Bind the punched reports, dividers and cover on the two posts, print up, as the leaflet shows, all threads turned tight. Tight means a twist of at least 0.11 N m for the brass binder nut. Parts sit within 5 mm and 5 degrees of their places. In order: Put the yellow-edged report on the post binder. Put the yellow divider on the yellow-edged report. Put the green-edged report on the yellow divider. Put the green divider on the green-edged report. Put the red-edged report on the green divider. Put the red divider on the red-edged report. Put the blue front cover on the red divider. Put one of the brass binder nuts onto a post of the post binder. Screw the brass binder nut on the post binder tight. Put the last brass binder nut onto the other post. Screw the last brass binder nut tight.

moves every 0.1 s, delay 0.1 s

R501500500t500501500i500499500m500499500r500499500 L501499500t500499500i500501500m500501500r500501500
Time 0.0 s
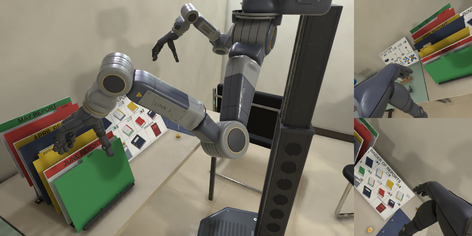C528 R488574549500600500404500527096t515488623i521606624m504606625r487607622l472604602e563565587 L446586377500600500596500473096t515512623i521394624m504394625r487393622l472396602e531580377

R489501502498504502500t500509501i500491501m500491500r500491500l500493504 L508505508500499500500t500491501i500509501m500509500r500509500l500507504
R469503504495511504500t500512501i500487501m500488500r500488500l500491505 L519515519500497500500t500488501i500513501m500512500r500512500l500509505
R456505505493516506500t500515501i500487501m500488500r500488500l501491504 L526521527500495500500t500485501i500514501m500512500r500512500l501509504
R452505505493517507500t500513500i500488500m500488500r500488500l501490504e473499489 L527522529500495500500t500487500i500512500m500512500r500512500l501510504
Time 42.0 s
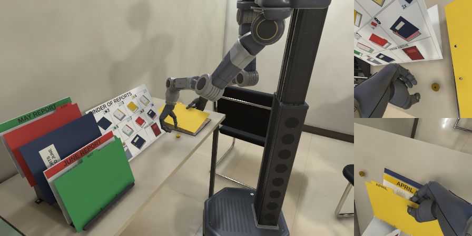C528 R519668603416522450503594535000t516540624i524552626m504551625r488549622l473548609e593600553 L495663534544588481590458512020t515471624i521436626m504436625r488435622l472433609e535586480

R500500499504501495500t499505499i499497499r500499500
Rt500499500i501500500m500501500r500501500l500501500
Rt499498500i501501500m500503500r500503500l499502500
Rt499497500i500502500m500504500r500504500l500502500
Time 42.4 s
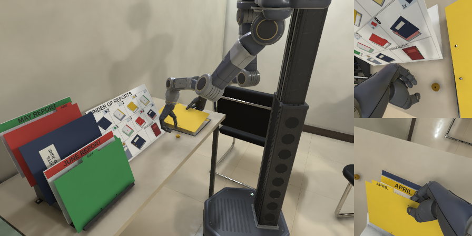C528 R519668603418531453511591540000t516539624i523553626m504552625r487549622l473549609e594600551 L495663534544588481590458512020t515471624i521436626m504436625r488435622l472433609e535586480

R501499499t499496500i500504500m500505500r500505500l500504500
Rt499492500i499509499m500507500r500511500l499511500
Rt500495500i499507499m500506500r500508500l500513500
Rr500506500l500509500
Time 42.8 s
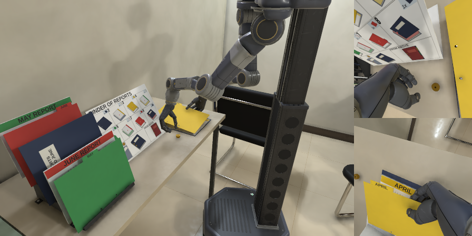C528 R519668602418531452511591540009t515534624i523558626m504558625r487556622l472555609e594600551 L495663534544588481590458512020t515471624i521436626m504436625r488435622l472433609e535586480

Ri499500500l501505500
R501499500501500499500l500501500
R502501501503500498500
R503503502505500497500
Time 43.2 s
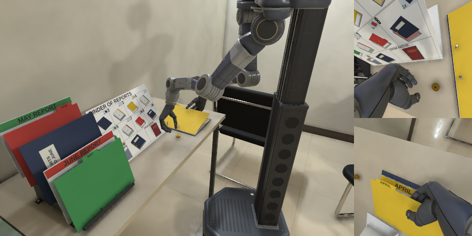C528 R519668603418532453512591541016t515531624i521563626m504562625r487562622l473565609e594600551 L495663534544588481590458512020t515471624i521436626m504436625r488435622l472433609e535586480

R503503503506500497500
R503503503505500497500i500499500
R502502502503500498500
Ri500498500
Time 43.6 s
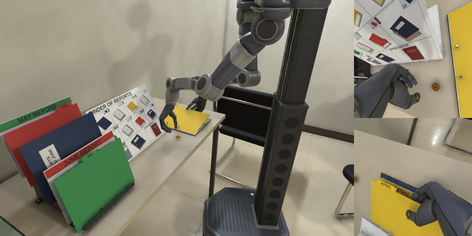C528 R520670604420539455515587548016t515531624i521562626m504562625r487562622l472565609e594599550 L495663534544588481590458512020t515471624i521436626m504436625r488435622l472433609e535586480

hold
hold
R503500502505500497500 L503491482501500502500e503508477
R505500504510500494500 L505483466502500505500
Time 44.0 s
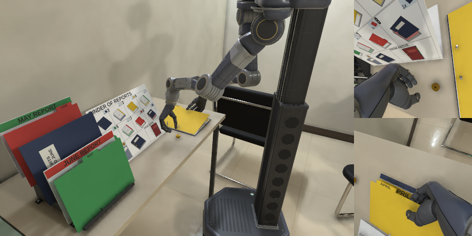C528 R520671605420541456516586549015t515531624i521561626m504562625r487562622l472565609e594599550 L495663534543588481590458512020t515471624i521436626m504436625r488435622l472433609e535586480

R505498504510500494500i499500499 L508481459503499506500
R506497506508500495500 L508480459503499506500
R508496510505500497500 L508480460502499506500
R510493514 L507480461502499506500
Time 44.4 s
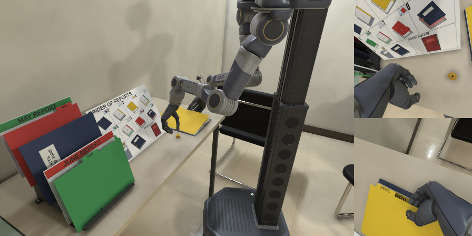C528 R522671608424553462523576560015t515531624i520561625m504562625r487562622l472565609e595599547 L498655517535592486593466512020t515471624i521436626m504436625r488435622l472433609e545594462

R512488518i501501500 L507481461502499506500
R509482517501499500500t500498500i501503501m500503500r500503500l500502500 L507481461502499506500e553512491
R494473506504496499500 L508480461502500506500
R476463495507492499500t500497500i500503500m500503500r500503500l500503500 L507480461502500506500
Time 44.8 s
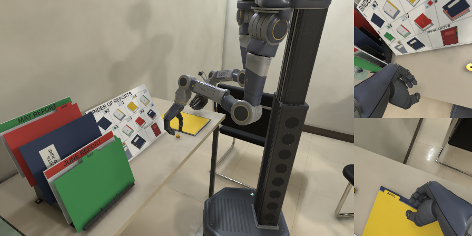C528 R526665615425554463523575562018t515531624i521563625m504563625r487564622l472566609e594599549 L501646500526596489596475512020t515471624i521436626m504436625r488435622l472433609e567601455

R467459489508490500500i500502500 L506480461502499506500
R466459488508490500500 L506480461502499506500
R465461488509490500500 L507482460502499506500
R464461488509490500500 L507482460502499506500
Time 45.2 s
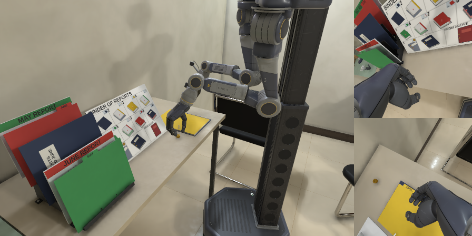C528 R512647610431559459513566573022t515528624i521565625m504565625r487566622l473568609e597600551 L504638484518598494598483513020t515471624i521436626m504436625r488435622l472433609e594601475

R464461487509490500500 L507481460502499506500
R464461487509489500500 L507481460502499506500
R464462487509489500500 L508481461502499506500
R463463487509489500500 L507481461502499506500
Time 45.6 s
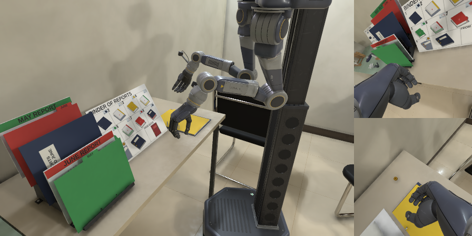C528 R494629603438566457499554584022t515528624i521565625m504565625r487566622l473568609e595602569 L507628464507600498599493514020t515471624i521436626m504436625r488435622l472433609e602596486

R462464486509489499500e477495560 L507481461502499506500
R461465486510489499500e470489561 L506482464502500505500
R461466487510488500500 L504489478501500503500
R460466485510488500500 L502496492
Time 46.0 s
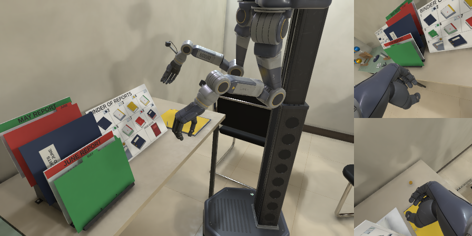C528 R479616597445572458487542590022t515528624i521565625m504565625r487566622l473568609e585600589 L509622451500600500599500515020t515471624i521436626m504436625r488435622l472433609e599596487

R460467485510488500500
R459468485510488500500
R458469484510488500500e451469521
R457471483511488499500
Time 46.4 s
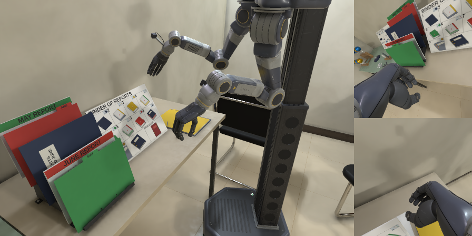C528 R461602590453579460470528591022t515528624i521565625m504565625r487566622l473568609e565590603 L510621450500600500599500515020t515471624i521436626m504436625r488435622l472433609e599597487

R457472484511487499500
R456473483511487500500
R456475483511487500500
R455476482511487500500e461462490
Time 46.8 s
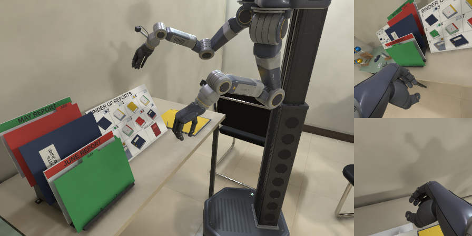C528 R440590582462586467451512586022t515528624i521565625m504565625r487566622l473568609e540571604 L509621450500600500599500515020t515471624i521436626m504436625r488435622l472433609e599597487

R454478482511487500500e463461485
R457481484511488500500e467464480
R474489490507493500500
R493496497
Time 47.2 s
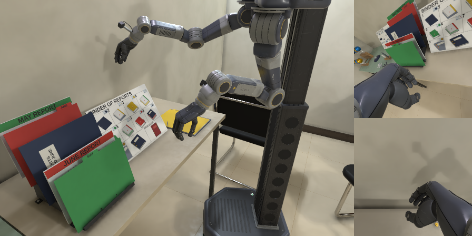C528 R423582575468591473438501578022t515528624i521565625m504565625r487566622l473568609e528558599 L509622450500600500599500515020t515471624i521436626m504436625r488435622l472433609e599597487

hold
R503500502500500501500
hold
hold
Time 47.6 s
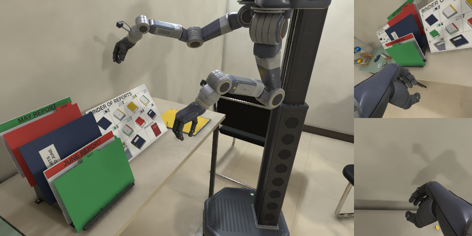C528 R423582575467591474437500578022t515528624i521565625m504565625r487566622l473568609e527557597 L510621450500600500599500515020t515471624i521436626m504436625r488435622l472433609e599597487

hold
R501501500
hold
hold
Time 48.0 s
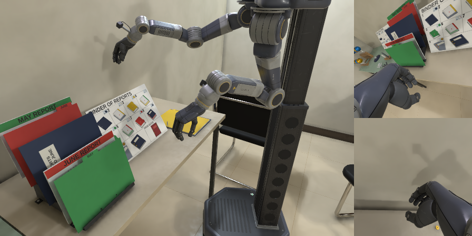C528 R423583575467591474437500578022t515528624i521565625m504565625r487566622l473568609e527557597 L509622450500600500599500515020t515471624i521436626m504436625r488435622l472433609e599597487

hold
hold
B502502502
B508508509
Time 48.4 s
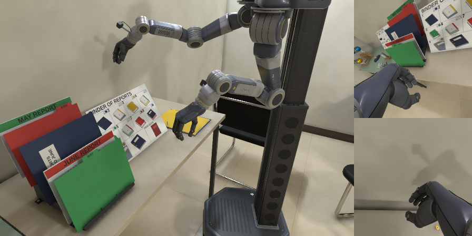C528 R422582575467591473437500578022t515528624i521565625m504565625r487566622l473568609e527557597 L510621450500600500599500515020t515471624i521436626m504436625r488435622l472433609e599597487

B517517519
B526526528
B534534536
R496501494 B539540542
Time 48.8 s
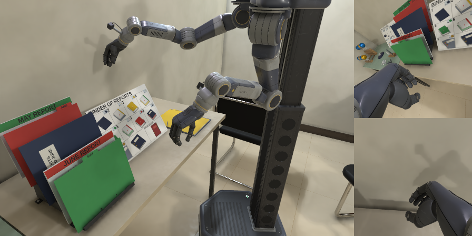C528 R411582556468590471432500574022t515528624i521565625m504565625r487566622l473568609e516557587 L506621438500600499598500521020t515471624i521436626m504436625r488435622l472433609e593597480

B542543547
B543545548
B543545548
B540543546
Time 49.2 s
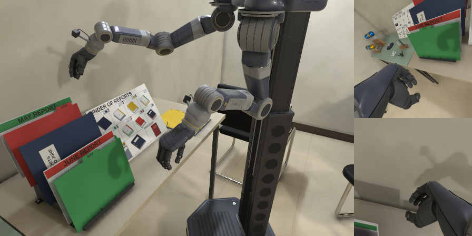C528 R386583509473591467423500563022t515528624i521565625m504565625r487566622l473568609e487557557 L496622405500600500594500535020t515471624i521436626m504436625r488435622l472433609e579597462

B536538542
B531532535
B525525527
B517516518
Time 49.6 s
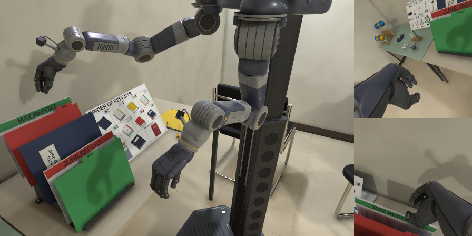C528 R372583468477591465416500554022t515528624i521565625m504565625r487566622l473568609e466557527 L494622378500600500589500546020t515471624i521436626m504436625r488435622l472433609e568597444

B508507508
hold
hold
hold
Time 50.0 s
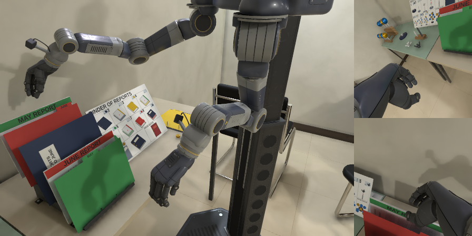C528 R370582461478591464415500552022t515528624i521565625m504565625r487566622l473568609e460557518 L494621374500600500588500548020t515471624i521436626m504436625r488435622l472433609e566597440

hold
hold
hold
hold
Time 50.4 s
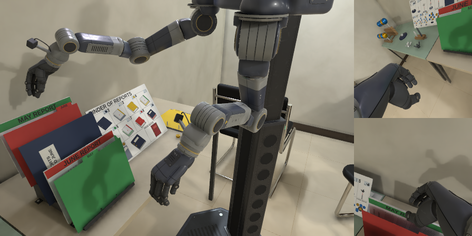C528 R370583461478591464415500552022t515528624i521565625m504565625r487566622l473568609e460557518 L494622374500600500588500548020t515471624i521436626m504436625r488435622l472433609e566597439

hold
hold
R499513501
R495526499
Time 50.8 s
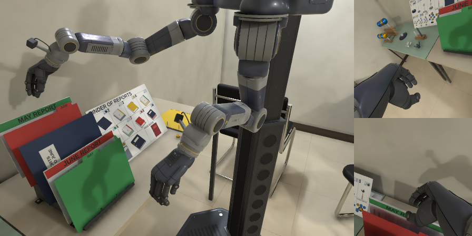C528 R370583461478591464415500552022t515528624i521565625m504565625r487566622l473568609e460557518 L494621374500600500588500548020t515471624i521436626m504436625r488435622l472433609e566597439

R497530498
R500525498
R504522498
R506520498t500501500i500499500r500499500l500499500
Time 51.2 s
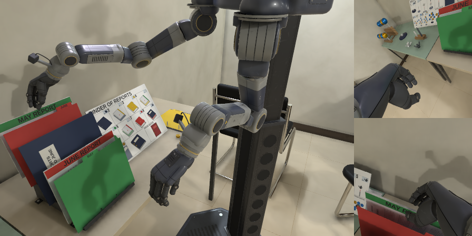C528 R368595460478591464414500552022t515528624i521565625m504565625r487566622l473568609e462561516 L494622374500600500588500548020t515471624i521436626m504436625r488435622l472433609e566597439

R507519498m500499500
R506517497
R504511498
hold
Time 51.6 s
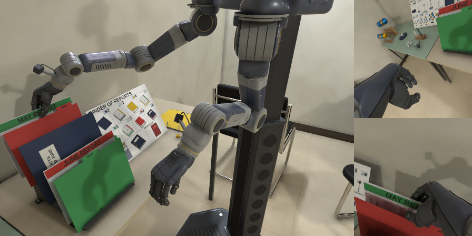C528 R370604459478591464415500552020t515529624i521564625m504564625r487565622l473567609e465566516 L494621374500600500588500548020t515471624i521436626m504436625r488435622l472433609e566597439

hold
Rt500503500i500495500m500496500r500496500l500496500
Rt500504500m500495500r500495500
Ri500494500m500495500r500495500l500496500
Rt499504500i500498500m500495500r500495500l500496500
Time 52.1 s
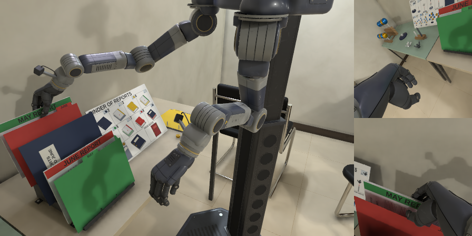C528 R371604459478591464415500552015t516532624i521561626m504561625r487562622l473564609e465566516 L494621374500600500588500548020t515471624i521436626m504436625r488435622l472433609e566597439

Rt499504500i500500499m500495500r500495500l500496500
Rt500504500m500495500r500495500l500496500
Rt500504500i500501500m500497500r500494500l500496500
Rt500504500m500501499l500496500
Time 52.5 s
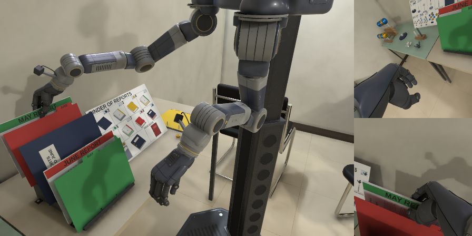C528 R370604459478591464415500552006t515537624i521560625m504555626r487555622l473559609e465566516 L494621374500600500588500548020t515471624i521436626m504436625r488435622l472433609e566597439

Rt500503499m500498499r500499499l500496500
Rt501511496i500495498m500496498r501499499
Rt502518493i499491497m500493498r501497499l500499500
Rt502519492i499491497r501496498
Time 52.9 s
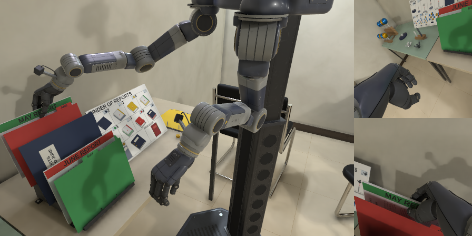C528 R370604459478591464414500552004t515538624i521559625m504555625r487554622l472555609e465566516 L494621374500600500588500548020t515471624i521436626m504436625r488435622l472433609e566597439

R501497500t502519492m501493497l501499500
R501486500r500496498e496493502
R501471500i500492497m501492496e493487503
R501459501l500499500
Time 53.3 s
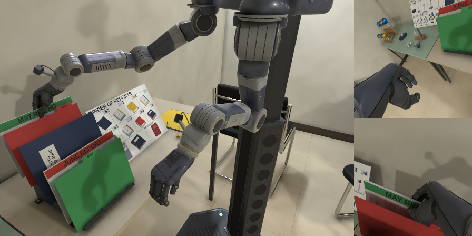C528 R371602459479591464414500552001t515540624i520557624m504555625r487553622l473555609e464565516 L494622374500600500588500548020t515471624i521436626m504436625r488435622l472433609e566597439

R502454501
R502451501
R501449500
R501449499e490474498
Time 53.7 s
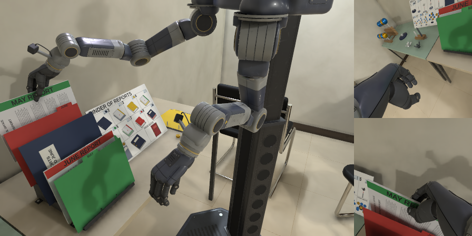C528 R370581460478591464415500552001t516540624i521557624m504554625r487552621l473554609e460556517 L494621374500600500588500548020t515471624i521436626m504436625r488435622l472433609e566597439

R502449499e490472497
R502449501e491472495
R502449501m500493497r501499500l500499500e492471492
R502449500e493468492
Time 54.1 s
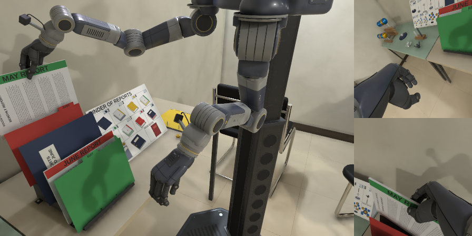C528 R370559459478591464415500552001t516540624i521557624m504554625r487551621l473554609e456544515 L494621374500600500588500548020t515471624i521436626m504436625r488435622l472433609e566597439

R502452500
R502470500
hold
R501499501
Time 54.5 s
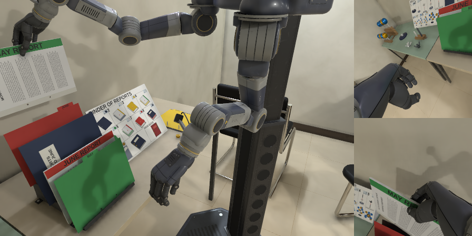C528 R371544459478591464414500552001t516539624i521557624m504553625r488551621l473553609e454535513 L494621374500600500588500548020t515471624i521436626m504436625r488435622l472433609e566597439

hold
hold
Rt500518492
R503498500
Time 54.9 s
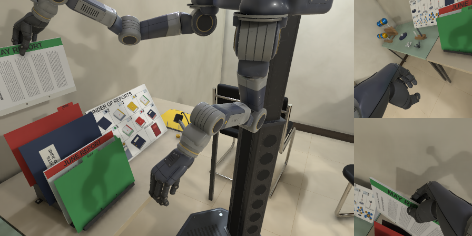C528 R370544459478591464414500552001t516539624i521557624m504553625r488551621l473553609e454535513 L494621374500600500588500548020t515471624i521436626m504436625r488435622l472433609e566597439

hold
R503498500
R502498500
hold
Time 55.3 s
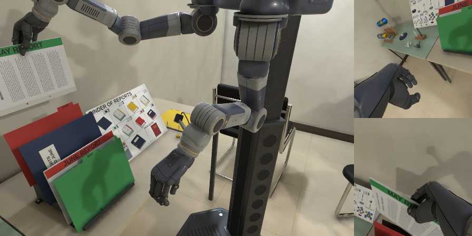C528 R371544459478591464415500552001t515539624i521557624m504553625r488551621l473553609e454536513 L494621374500600500588500548020t515471624i521436626m504436625r488435622l472433609e566597439

hold
B498498498
B491492491
Rm501493496r499500500 B482484481
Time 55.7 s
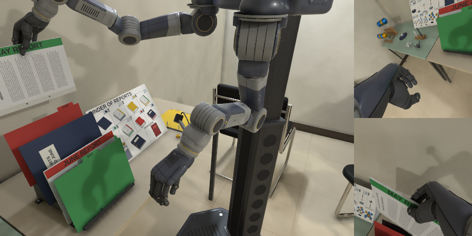C528 R371544460478591464415500552001t516539624i521557624m504553625r488551621l473553609e456535516 L494622374500600500588500548020t515471624i521436626m504436625r488435622l472433609e566597441

B472476471
B464469463
B457463458
B454460454
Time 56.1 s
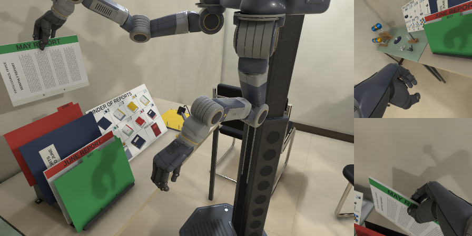C528 R379544486475591466419500559001t516539624i521557624m504554625r487552622l473553609e467536534 L495622391500600500591500541020t515471624i521436626m504436625r488435622l472433609e572596452

B452460452
B453461452
B455463455
B460466459
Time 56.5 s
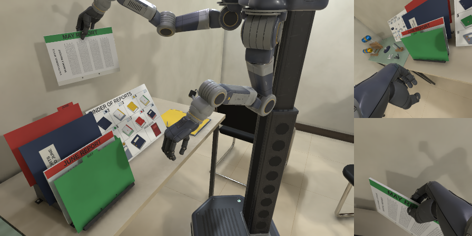C528 R401544536471591470428500570001t515539624i521557624m504554625r487552622l473553609e494536568 L502621424500600500596500527020t515471624i521436626m504436625r488435622l472433609e586597471

B467472466
B475478474
B484486484
Rt499518493r501497499 B494494493
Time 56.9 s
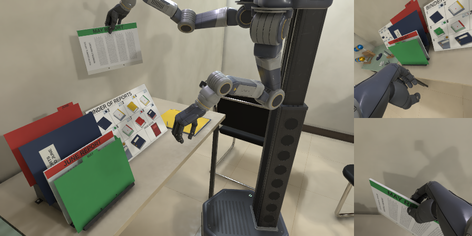C528 R423543570467590473437500577001t515539624i521557624m504553624r487552621l473553609e519535592 L510621448500600499599500516020t515471624i521436626m504436625r488435622l472433609e599597485

hold
hold
hold
hold
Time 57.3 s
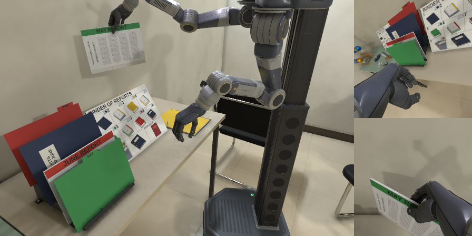C528 R422544570467591474437500578001t515539624i521557624m504553624r488551621l473553609e519535592 L509622448500600500599500516020t515471624i521436626m504436625r488435622l472433609e599597485

hold
hold
hold
hold
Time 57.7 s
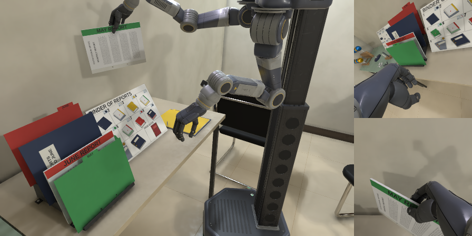C528 R423543571467591473437500578001t515539624i521557624m504553624r488551621l473553609e520536593 L510621449500600500599500515020t515471624i521436626m504436625r488435622l472433609e599597486

hold
R515500518493503501500
R530501539486507501500
R537504548482509501500
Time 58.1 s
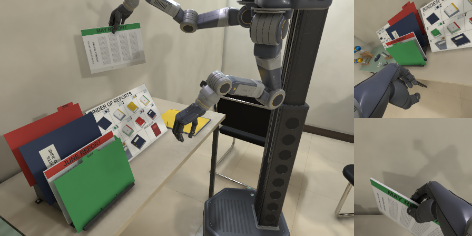C528 R424544573467590471438503579001t515539624i521557624m504553624r488551621l473553609e521538596 L509622448500600500599500515020t515471624i521436626m504436625r488435622l472433609e599597486

R537507546482508502500
R536511541482508502500e529530528
R535515536482508501500e530530523
R536518532483508501500e530532516
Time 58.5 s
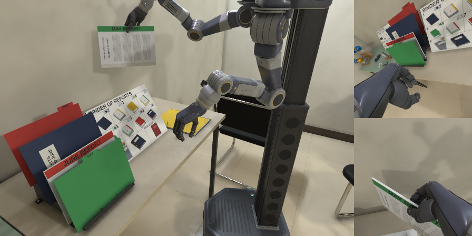C528 R439547593460579453449523583001t515539624i521556624m504553624r488550621l473553609e532551610 L510621449500600500599500515020t515471624i521436626m504436625r488435622l472433609e599597486

R537522530483508501500e532535510
R537526528482508501500e533536505
R537529525482508501500e534537500
R537532521483508501500e535537494
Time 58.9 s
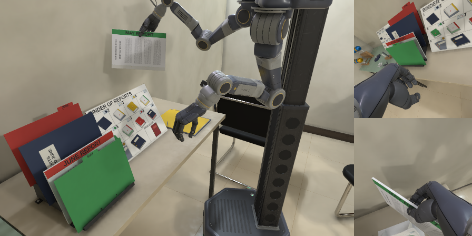C528 R455558608452562438460547578001t515538624i521556624m504553624r488550621l473553609e550571615 L510621449500600500599500515020t515471624i521436626m504436625r488435622l472433609e599597486

R537535518484508501500e535536489
R536538514484507501500
R536540511484507501500
R535542508484507501500
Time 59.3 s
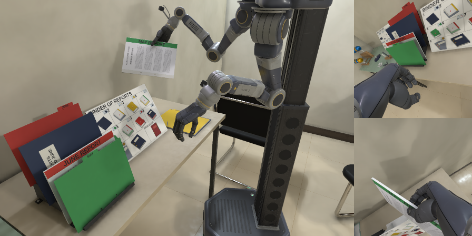C528 R468572616444547432467563570001t515538624i521556624m504553624r488550621l473553609e562583611 L510621449500600500599500515020t515471624i521436626m504436625r488435622l472433609e599597486

R534543506485507501500 L501501502
R533543503486507501500 L498510520499500497500
R532544501486506501500 L494519539497501494500
R531545498486506501500 L492523548497501493500
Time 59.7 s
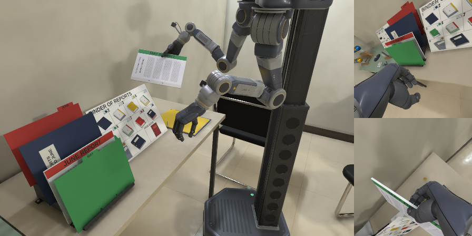C528 R482591619436530430474577558001t515538624i521555624m504553624r488550621l473553609e576595598 L509623452502600499599498515020t515471624i521436626m504436625r488435622l472433609e600597485

R530546497487506501500 L493524549497501492500
R529546495488506501500t500520492i500495498m500494498r500499500 L493524548497501492500
R528546493488505501500 L492523547497501493500e478510476
R527544491488505501500 L492522546498501494500
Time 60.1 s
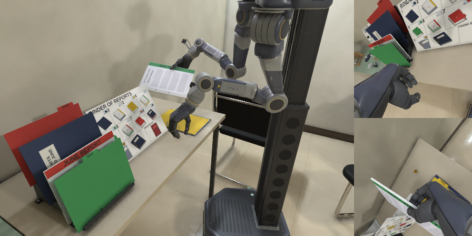C528 R495611619429516431477587544001t515538624i521555624m504553624r488551621l473553609e586601583 L505634474514599494598487514020t515471624i521436626m504436625r488435622l472433609e599599478

R525542492489505501500 L493522545498501493500
R523540491490504500500 L494522544498501493500e430504441
R522538490491504500500 L494522542498501493500
R521536490491504501500 L493522545498501493500
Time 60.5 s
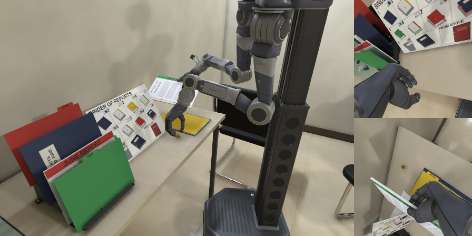C528 R507631616424504435480594529001t515538624i521556624m504554625r487551622l473553609e591603571 L501645495525596489596476513020t515471624i521436626m504436625r488435622l472433609e570601454

R520535490491504501500 L493522548498501493500
R518534491492504501500 L493522551498501493500
R517533490493503500500 L493522551498501492500
R517529491493503500500 L493522549498501492500
